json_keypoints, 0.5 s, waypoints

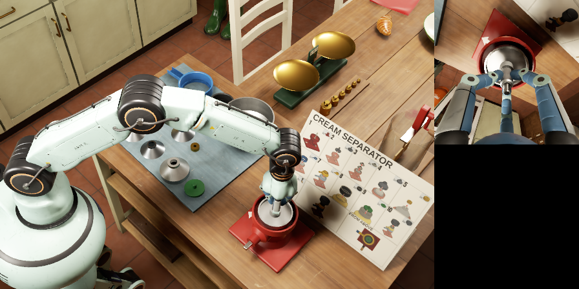R 391 -482 177, 0 -1 -100, 2 -100 1, 15, tips 0 -15 145, 14 8 145, -14 8 145. Base. Camera -224 -810 1303, 46 41 -78, 66 -75 0
{"arm": {"points": [391.1, -480.2, 296.8, 391.0, -464.0, 176.6, 391.7, -499.2, 177.1], "thumb": [0.0, -15.2, 145.5], "index": [13.5, 7.8, 145.2], "middle": [-13.6, 8.3, 145.1]}, "base": [0.0, 0.0, 0.000]}

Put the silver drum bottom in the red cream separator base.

{"arm": {"points": [390.8, -480.1, 297.2, 390.6, -454.2, 176.9, 391.7, -508.9, 177.5], "thumb": [0.0, -26.9, 145.8], "index": [23.4, 13.7, 145.7], "middle": [-23.4, 13.8, 145.7]}}
